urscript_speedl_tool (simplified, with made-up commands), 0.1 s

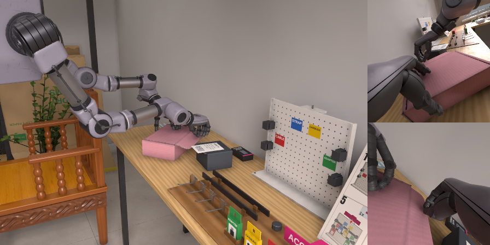R 68 509 1391, 21 92 33, 62 -39 68, 0, tips 15 41 124, 21 53 124, 5 52 124, -11 52 120, -29 54 109. L -82 509 1471, 7 93 -37, -87 24 43, 89, tips 15 6 124, 25 -96 127, 5 -100 125, -16 -102 121, -39 -98 105. Base. Camera 588, 0 31 95, 100 0 0

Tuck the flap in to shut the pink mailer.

right: speedl(in_tool([-0.009, -0.030, 0.082, 0.00, 0.09, 0.11]), a=5)
right: rq_move(254)
right: set_thumb([0.001, -0.011, 0.005])
right: set_index([0.000, 0.000, 0.000])
right: set_middle([0.000, 0.000, 0.000])
right: set_ring([0.000, 0.000, 0.000])
right: set_little([0.000, 0.000, 0.000])
left: speedl(in_tool([0.000, 0.000, 0.000, 0.00, 0.00, 0.00]), a=5)
left: rq_move(18)
left: set_thumb([0.000, 0.000, 0.000])
left: set_index([0.000, 0.000, 0.000])
left: set_middle([0.000, 0.000, 0.000])
left: set_ring([0.000, 0.000, 0.000])
left: set_little([0.000, 0.000, 0.000])
set_base([0.000, 0.000, 0.00])
